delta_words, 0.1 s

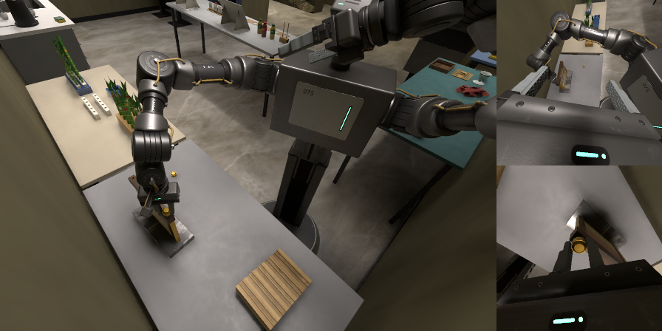R -232 686 408, 0 100 0, -99 0 -17, 27. L 119 194 489, -70 57 44, 68 33 65, 110. Base. Camera 944, 4 74 67, 100 -6 0

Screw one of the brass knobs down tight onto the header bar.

R down 4 close 27 L right 0 B500500500
